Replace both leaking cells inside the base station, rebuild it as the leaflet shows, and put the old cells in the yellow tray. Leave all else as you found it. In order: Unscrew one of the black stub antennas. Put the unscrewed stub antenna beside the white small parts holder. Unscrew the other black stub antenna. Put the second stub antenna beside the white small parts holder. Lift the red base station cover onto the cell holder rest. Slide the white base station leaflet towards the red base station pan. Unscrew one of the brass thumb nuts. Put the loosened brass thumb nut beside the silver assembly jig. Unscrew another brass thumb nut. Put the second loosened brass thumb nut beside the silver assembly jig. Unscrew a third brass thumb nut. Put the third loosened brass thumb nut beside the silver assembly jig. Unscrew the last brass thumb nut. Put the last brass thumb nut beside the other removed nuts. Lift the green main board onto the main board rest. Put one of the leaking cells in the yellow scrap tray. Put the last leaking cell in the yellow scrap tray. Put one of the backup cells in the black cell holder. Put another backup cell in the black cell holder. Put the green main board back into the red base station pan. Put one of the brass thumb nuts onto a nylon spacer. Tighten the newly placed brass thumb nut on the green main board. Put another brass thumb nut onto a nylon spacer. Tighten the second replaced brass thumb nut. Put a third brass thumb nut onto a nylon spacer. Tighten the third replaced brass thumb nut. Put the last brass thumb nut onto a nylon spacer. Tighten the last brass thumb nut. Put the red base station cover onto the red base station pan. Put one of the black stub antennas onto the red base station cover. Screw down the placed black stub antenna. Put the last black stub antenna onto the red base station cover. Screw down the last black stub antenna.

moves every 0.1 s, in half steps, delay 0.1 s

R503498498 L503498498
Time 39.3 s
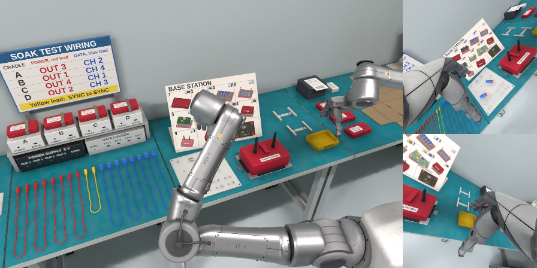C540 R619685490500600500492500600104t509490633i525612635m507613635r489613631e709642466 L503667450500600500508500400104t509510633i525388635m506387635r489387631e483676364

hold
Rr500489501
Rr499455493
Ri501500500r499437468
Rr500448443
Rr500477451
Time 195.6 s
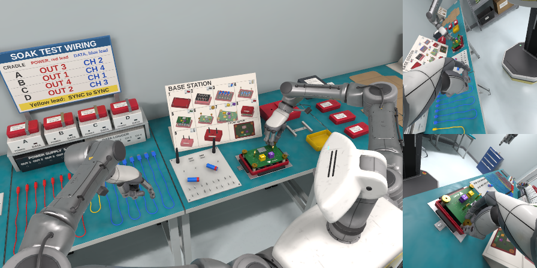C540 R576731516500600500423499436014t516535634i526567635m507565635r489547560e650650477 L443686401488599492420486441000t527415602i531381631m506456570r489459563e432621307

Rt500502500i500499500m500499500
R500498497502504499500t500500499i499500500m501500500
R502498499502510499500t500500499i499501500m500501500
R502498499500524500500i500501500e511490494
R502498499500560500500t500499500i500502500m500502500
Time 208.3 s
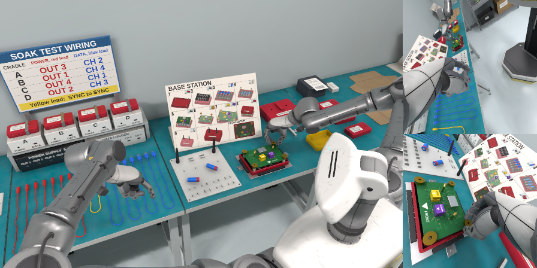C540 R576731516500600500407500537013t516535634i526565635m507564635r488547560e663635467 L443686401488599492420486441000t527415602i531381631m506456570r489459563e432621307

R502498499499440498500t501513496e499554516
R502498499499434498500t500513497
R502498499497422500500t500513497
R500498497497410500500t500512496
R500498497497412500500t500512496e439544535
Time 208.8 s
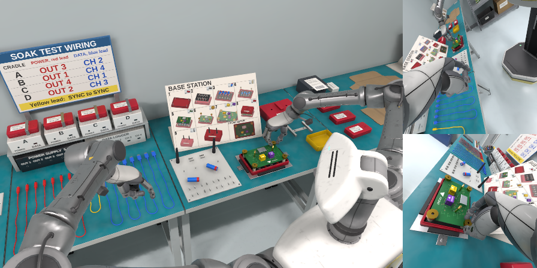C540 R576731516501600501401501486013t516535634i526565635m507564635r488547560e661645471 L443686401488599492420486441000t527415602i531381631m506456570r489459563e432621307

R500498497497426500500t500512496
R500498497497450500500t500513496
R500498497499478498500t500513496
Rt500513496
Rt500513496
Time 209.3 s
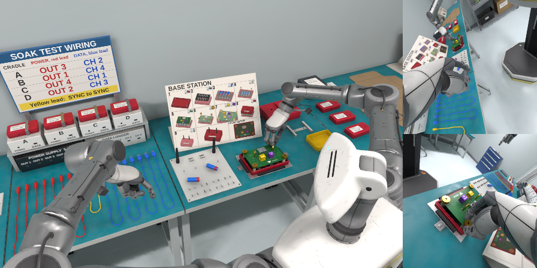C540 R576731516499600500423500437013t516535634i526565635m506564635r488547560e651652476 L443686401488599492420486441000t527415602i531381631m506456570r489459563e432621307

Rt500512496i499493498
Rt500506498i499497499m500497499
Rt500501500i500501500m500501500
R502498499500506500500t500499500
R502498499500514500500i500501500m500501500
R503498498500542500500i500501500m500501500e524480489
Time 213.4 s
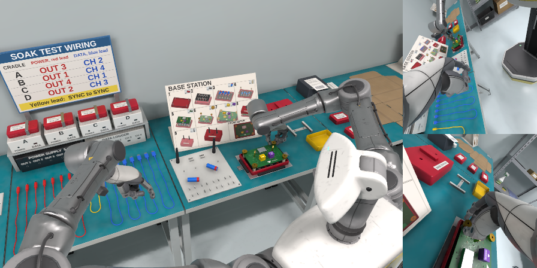C540 R576731516500600500595500531016t516533634i526565636m507566635r489544570e630650481 L443686401488599492420486441000t527415602i531381631m506456570r489459563e432621307

R502498499500474500500t501512497i499493498m500493498r500500497
R502498499500456500500t501512497r500500497
R502498499500436500500t501512497r500500497e539492492
R502498499501418502500t501514496m500493497r500501497
R502498499500406503500t501514496i498492497r500501497e571488480
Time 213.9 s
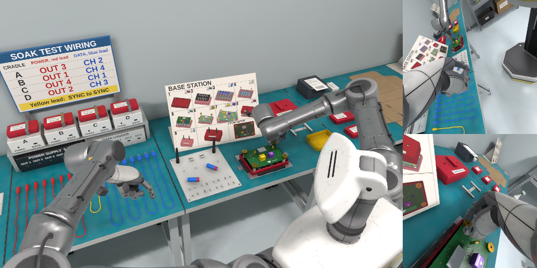C540 R576731516501600500576500565015t516534634i526565636m507565636r489544565e636649480 L443686401488599492420486441000t527415602i531381631m506456570r489459563e432621307

R502498499500400503500t501514496r500501497
R502498499500398503500t501514496r500501497
R502498499501398502500t501514496i499493498e584492465
R502498499501398502500t501514496r500501499
R502498499500398503500t501514496
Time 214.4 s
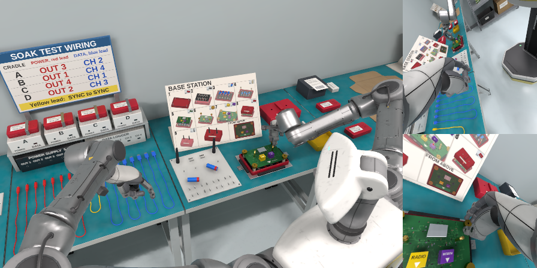C540 R576731516501600500497500600015t516534634i525565635m507565635r489546561e656646473 L443686401488599492420486441000t527415602i531381631m506456570r489459563e432621307

R502500499498398504500t501514496
R502500499498400504500t501514496e532476476
R502500499500404503500t501514496
R502498499500420503500t501514496
R503498500500440503500t501514496
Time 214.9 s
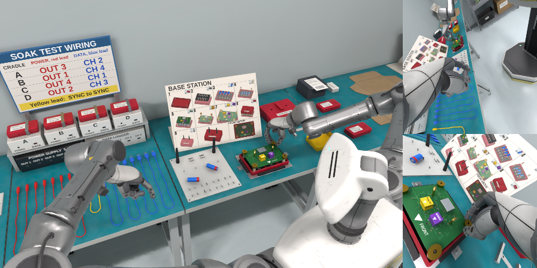C540 R576731516501600500417501556015t516534634i526565636m507565635r489546560e666639466 L443686401488599492420486441000t527415602i531381631m506456570r489459563e432621307

R501498502498452501500t501514496e467468510
R501498502500454500500t501514496e474492512
R501500502502446499500t501514496e487526515
R502500499500438497500t501514496m499495498e498556517
R502498496499432498500t501514496i499492497
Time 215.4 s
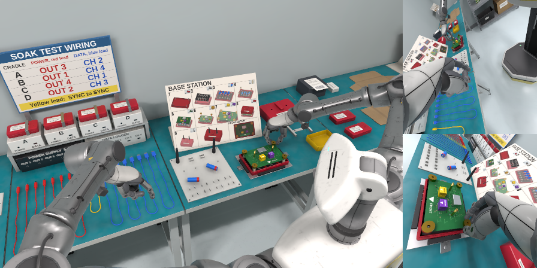C540 R576731516501600501401500511014t516534634i526565636m507564635r489546560e663640468 L443686401488599492420486441000t527415602i531381631m506456570r489459563e432621307

R503498498497422500500t501514496
R500498497497408500500t500513496e443546537
R500498497497412500500t500513496
R499498498497426500500t500513496
R500498497499454498500t500513496
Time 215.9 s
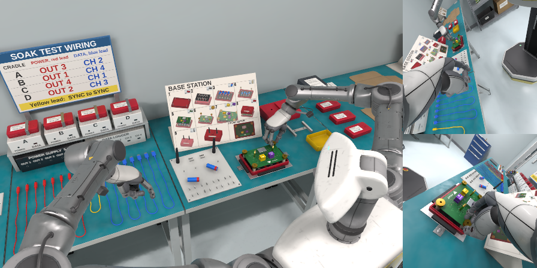C540 R576731516499600500418499443014t516535634i526566635m506564635r489546560e653651475 L443686401488599492420486441000t527415602i531381631m506456570r489459563e432621307

Rt500513496
Rt500514496m500496498
Rt500514496
Rt500512496i498493498
Rt500506498i499497499m500498499
Rt500499500i501500500m500500501
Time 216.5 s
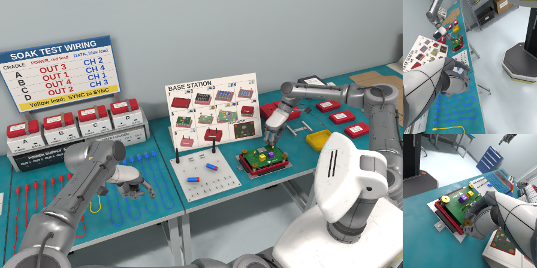C540 R576731516500600500422500437014t516534634i526566635m506564635r489546560e651652476 L443686401488599492420486441000t527415602i531381631m506456570r489459563e432621307

R502498499500506500500i501500500m500501500
R502498499500514500500i500501500
R503498498500544500500t500499500m500501500
R502500499502582499500i500502500m500502500e554464471
R503498498502598499500t499496500i500504500m500505500
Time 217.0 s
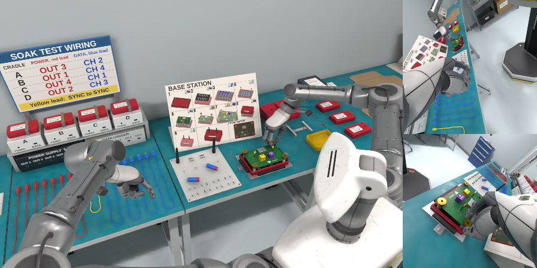C540 R576731516501600500407501464019t515532634i526568636m506566636r489546561e657648473 L443686401488599492420486441000t527415602i531381631m506456570r489459563e432621307

R503496498501590502500
R500496497502580503500t500499500m500502500e524452476
R499498498502570503500m500502500r500498505
R498496497502558503500i499501500r500499506e503462488
R499496496501550502500r500499506e504482492
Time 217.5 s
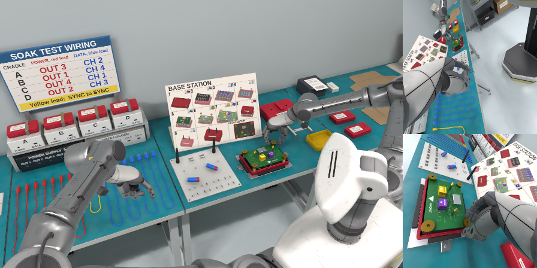C540 R576731517501600499404501528025t515530634i526571636m506570635r489545563e663638468 L443686401488599492420486441000t527415602i531381631m506456570r489459563e432621307

R498496494501548502500r500499506
R501500494501554502500
R502500496501570502500
R502498499501588502500r500500501e502536509
R498496501503600500500
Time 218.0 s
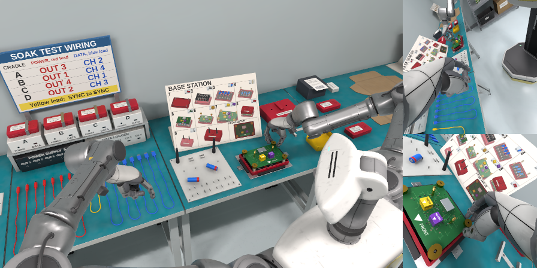C540 R576731516501600498438502579025t515530634i525572636m506571635r489544571e667643466 L443686401488599492420486441000t527415602i531381631m506456570r489459563e432621307

R497498500503608500500
R497500500503614500500e425516543
R499500498502616499500
R499496498500616497500
R500498497499614496500e394510539
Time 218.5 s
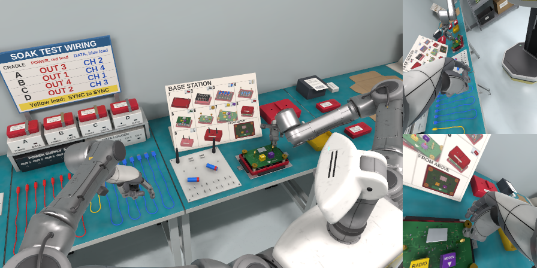C540 R576731516498600500534501594026t515530634i525572636m506571635r489544571e651647476 L443686401488599492420486441000t527415602i531381631m506456570r489459563e432621307

R500498497499614496500
R499498496499614496500e398508526
R499496496498594497500
R499496496498564497500
R502498496498534497500
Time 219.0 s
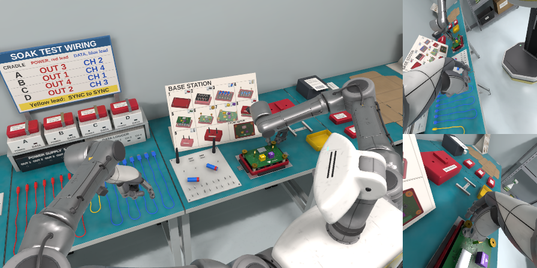C540 R576730517499600501592501539026t515530634i525572636m506571635r489544571e633649481 L443686401488599492420486441000t527415602i531381631m506456570r489459563e432621307

hold
hold
hold
R500498497t500501500i500499500
Rt501504500i500495500m501496500
Rt501505500i500494500m501495500
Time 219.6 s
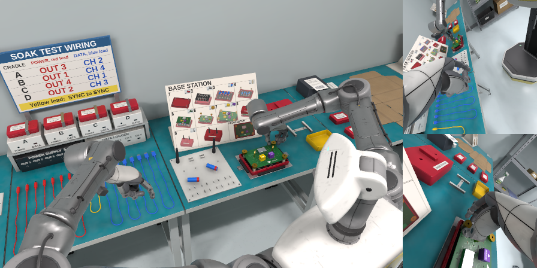C540 R576730516500600500595500530025t515530634i525571636m506571635r489544571e630649481 L443686401488599492420486441000t527415602i531381631m506456570r489459563e432621307

Rt501505500i500494500m500495500
Rt500499500i500494500m500495500
R502500499500498500500t500499500i500494500m499500500
Rt501505499i500498499m500498499
R500500497500496500500t501512497i499497498m500496498r500500498
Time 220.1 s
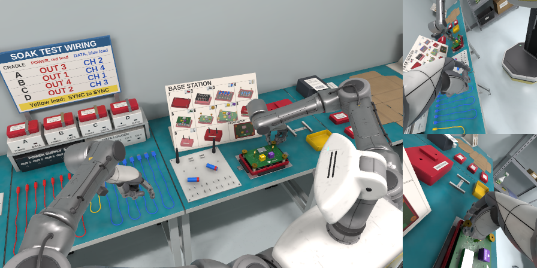C540 R576730516500600500595500531017t515532635i526564636m507567636r489544571e630649481 L443686401488599492420486441000t527415602i531381631m506456570r489459563e432621307

R500498497500488500500t502515496i499496498m500494498r500500497
R502498499500476500500t501511497m500495498r500500497
R503498498500456500500t501509497r500500497
R503498498501436502500t501509497r500500497
R504498499501418502500t501510497r500500497e560490486
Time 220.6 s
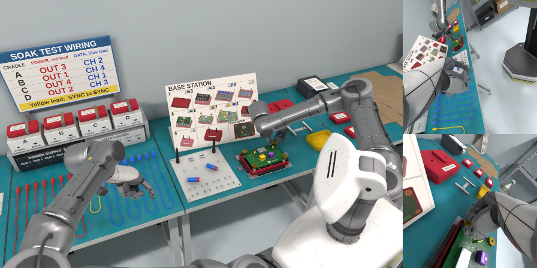C540 R576730516501600500585500553015t516535634i526565636m507567636r489544567e636649480 L443686401488599492420486441000t527415602i531381631m506456570r489459563e432621307

R503498500500404500500t501512497i498494498m499494497r500501497
R502498499500398500500t501514496m499493497r500501497
R503498498500398503500t501514496i499494498r500501497e587492468
R504498499500398503500t501514496
R504498499500398503500t501514496i499493498r500501498
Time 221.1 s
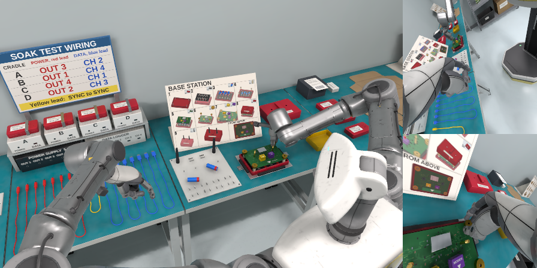C540 R576731516501600500524500597014t516535634i525564635m506566635r489545562e651647475 L443686401488599492420486441000t527415602i531381631m506456570r489459563e432621307

R503498500500398503500t501514496e572488462
R503498500500396503500t501514496r500502499
R503498500500398503500t501514496
R504498499500404503500t501514496e507468487
R503498500500420503500t501514496
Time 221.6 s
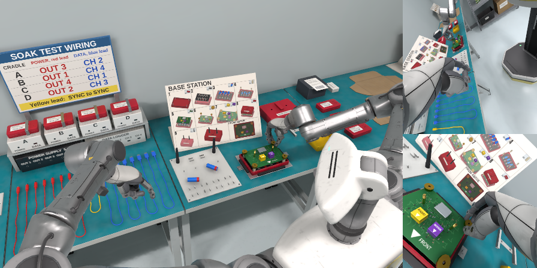C540 R576731516502600500431501572014t516535634i525564636m506566635r489547560e667641466 L443686401488599492420486441000t527415602i531381631m506456570r489459563e432621307

R503498500500438503500t500514496
R502498503500450503500t500514496e469468509
R502498503500452500500t500514496e479496512
R501498502500446500500t500514496m500494498e491532515
R501498502499438498500t500514496e493552518
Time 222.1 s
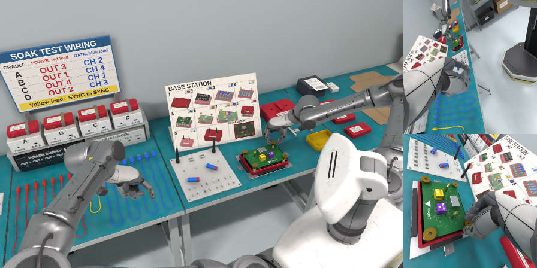C540 R576731516500600500405500531014t516535634i526564636m506566635r489547560e663635467 L443686401488599492420486441000t527415602i531381631m506456570r489459563e432621307

R500498500500432500500t500514496
R500498500498420501500t500514496i499493497
R500498500497408500500t500514496
R499498498497412500500t500513496
R499498498498430501500t500513496e439532532
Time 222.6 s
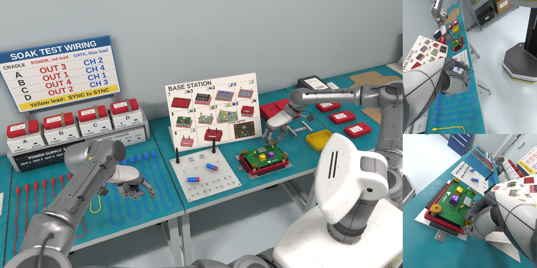C540 R576730516500600501409501458014t516535634i526564635m506566635r489547560e655650474 L443686401488599492420486441000t527415602i531381631m506456570r489459563e432621307

R499498498498458501500t500514496
Rt500514496
R499498498499496498500t500514496
Rt500514496
Rt500514496
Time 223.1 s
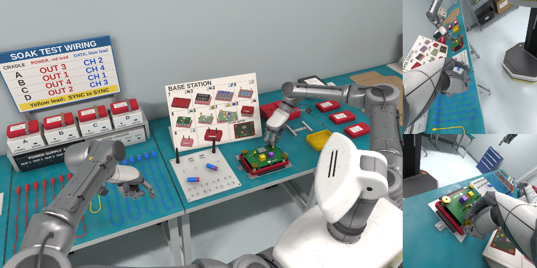C540 R576730516500600500423500436014t516535634i526564635m506566635r489547560e651652476 L443686401488599492420486441000t527415602i531381631m506456570r489459563e432621307

Rt500512497i499495499m500495498
Rt500505498i499498499m500498499
R499498498500502500500t500500499i500500499m500501500
R499498498500508500500t500499500i500501500
R499498498500518500500m500501500
R502498499500550500500t500500501i500501500m500501500
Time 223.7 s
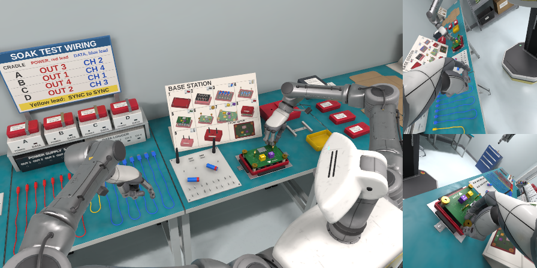C540 R576730516500600500419500441018t515532634i526566635m507567635r489547560e652651476 L443686401488599492420486441000t527415602i531381631m506456570r489459563e432621307

R502498499502586499500t500499500i500502500m500503500e555462470
R503498498500596500500t500497500i500504500m500504500
R502496496501588502500i500504500
R502498499501580502500r500499501e524452476
R499496498502568503500r500498505
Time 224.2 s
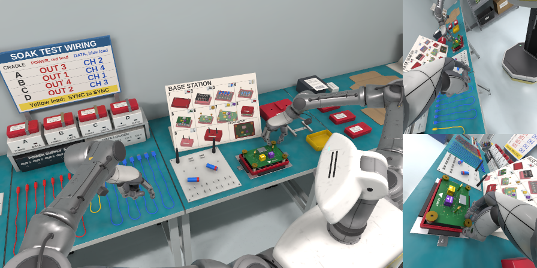C540 R576731516502600499401502512025t515529635i526570635m507571635r489547560e663641468 L443686401488599492420486441000t527415602i531381631m506456570r489459563e432621307

R498496497502558503500r500497507e501462489
R501498494501550502500i499501500r500497507
R499498493501548502500r500499505
R501500494501554502500r500500504
R502500499503572500500
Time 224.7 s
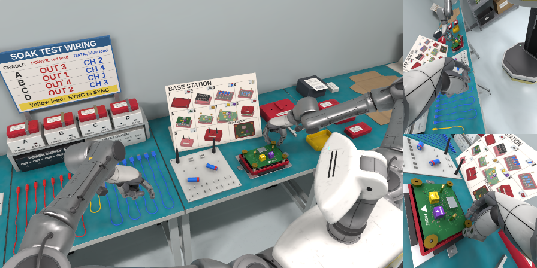C540 R576731516501600499418502557026t515529635i525572635m507571635r489544570e667639466 L443686401488599492420486441000t527415602i531381631m506456570r489459563e432621307

R501498502503590500500e496532511
R497496500501602502500
R497496500501610502500
R499498498502614499500e425516543
R500500497502614499500
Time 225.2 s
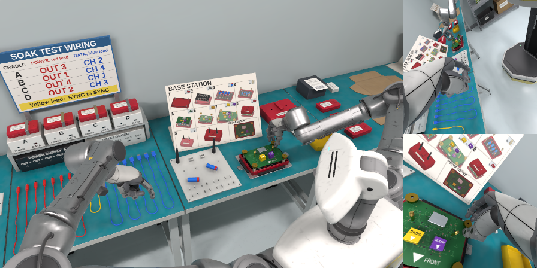C540 R576730516499600499485501599026t515529635i525572635m507571635r489544571e663645469 L443686401488599492420486441000t527415602i531381631m506456570r489459563e432621307

R499498498500614497500e395506544
R500500497499616496500
R500496497499616496500
R499498496499612496500e401514526
R499498496498590494500
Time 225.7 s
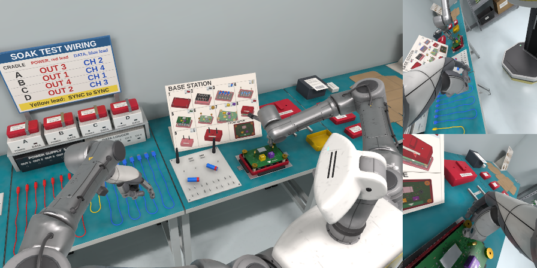C540 R576730516498600501577501564026t515529635i525572635m507571635r489544571e641648479 L443686401488599492420486441000t527415602i531381631m506456570r489459563e432621307

R499496496496560495500
R502498496498532497500
hold
hold
hold
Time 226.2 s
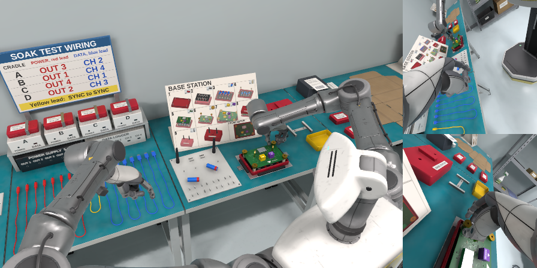C540 R576730516500600500595500530026t515529635i525572635m507571635r489544571e630650482 L443686401488599492420486441000t527415602i531381631m506456570r489459563e432621307

R500498500t500502500m500499500
Rt501506500i500496500m500496500
Rm500495500
R502498499500498500500t501505500i500496500m500495500
Rt500501500i500496500m500495500
Ri500495500m501500500
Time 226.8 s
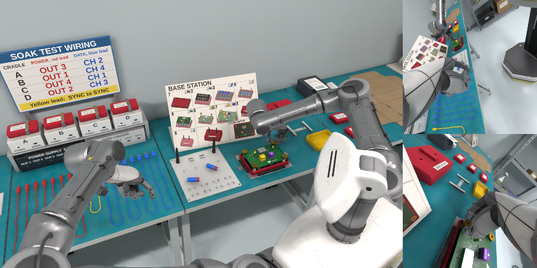C540 R576730516500600500595500531017t516534635i525568635m507567636r489544571e630650482 L443686401488599492420486441000t527415602i531381631m506456570r489459563e432621307

Rt501504499i500499500m500499499
R502500499501496502500t501511497i500498499m500496498r500500499
R502500499501488502500t501513496i499497498m499494498r500500497
R502498499500474500500t501511497
R502498499500454500500t501511497i499496499r500500497
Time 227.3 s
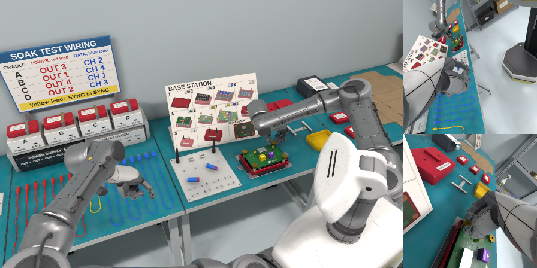C540 R576730516500600500593500536014t516536634i526567635m506566635r489544569e631650481 L443686401488599492420486441000t527415602i531381631m506456570r489459563e432621307

R504498499500436500500t501510497r500500497
R504498499500418500500t501511497r500500497e557486486
R503498500498406501500t501513496i499495498m501494497r500501497
R503498500500400503500t501515495r500501497
R503498500500398503500t501515495m500493497r500501497e590492469
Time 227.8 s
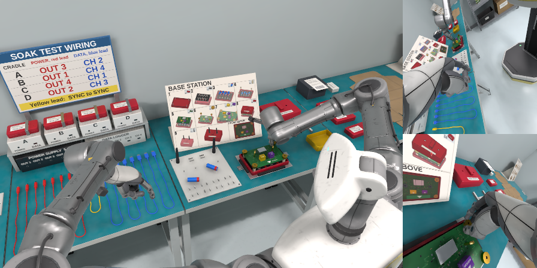C540 R576730516501600499542500591014t516535634i525565635m507565635r489545564e647647477 L443686401488599492420486441000t527415602i531381631m506456570r489459563e432621307

R502498499501398502500t501515496r500501497
R502498499501398502500t501515496
R503498500500398503500t501515496r500501498e573486461
R503498500500398503500t501515495r500501499
R501498502500400503500t501515495m500494498
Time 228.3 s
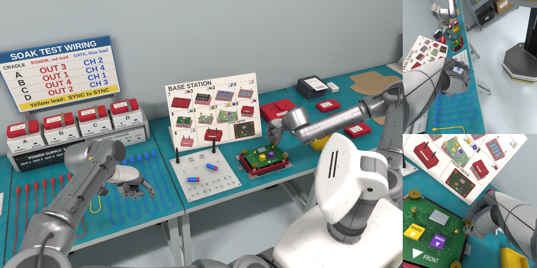C540 R576730516502600500453501588014t516536634i525566635m506565635r489546560e665644468 L443686401488599492420486441000t527415602i531381631m506456570r489459563e432621307

R500498500498406504500t501515495
R500498500498422504500t501515496e492464496
R500498500500440503500t501515496
R501498502501450502500t500515496
R500498503500454500500t500515495
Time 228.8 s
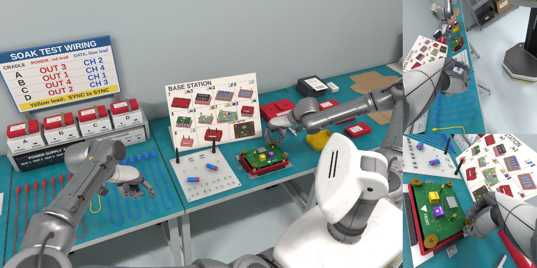C540 R576730516501600500409500541013t516536634i525566635m506565635r489546560e664635466 L443686401488599492420486441000t527415602i531381631m506456570r489459563e432621307

R500498503500450500500t500514495i499495499e481512515
R498498501500442500500t500514495
R500498500498434501500t500515496
R497498500497424500500t500514495i499494498
R497498500497410500500t500514495
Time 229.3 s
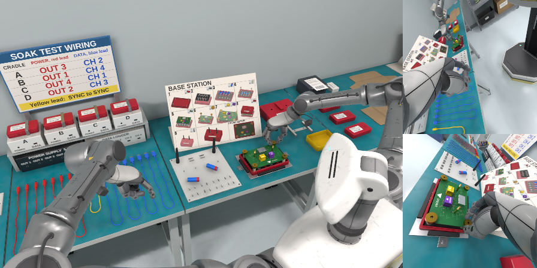C540 R576730516500600501400500495013t516536634i525566635m506565635r489546560e662640469 L443686401488599492420486441000t527415602i531381631m506456570r489459563e432621307

R497498500497410500500t500514495
R498498497498424501500t500514496
R498498497497450500500t500514496e449518522
R498498497499476498500t500514496
Rt500515496
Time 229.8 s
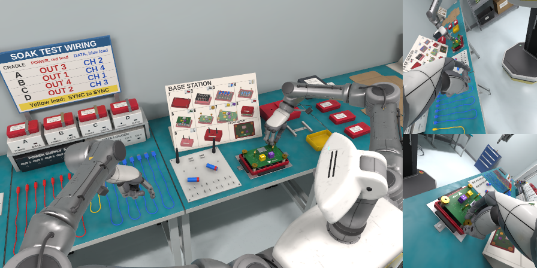C540 R576730516500600500422500437013t516536634i525566635m506565635r489546560e650650476 L443686401488599492420486441000t527415602i531381631m506456570r489459563e432621307

Rt500515496i499495499
Rt500515496
Rt500515495
Rt500507498i500497499m500497499
Rt500500499i500500499m500499500
R499498498500504500500t500499500i500501500m500501500
R499498498500512500500
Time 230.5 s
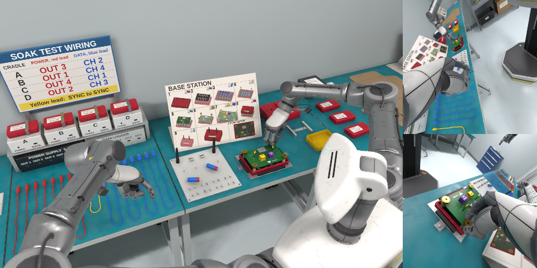C540 R576730516500600500422500437016t516534634i526566635m506565635r489546560e650650476 L443686401488599492420486441000t527415602i531381631m506456570r489459563e432621307

R500498497500536500500t500501500i500501500m500502500
R503498498500568500500t500500499i500501500m500502500
R503498498500588500500t500497500i500505500m500505500
R503496498500594500500t499496500m500504500e548454468
R500496497501588502500i500503500r500499502
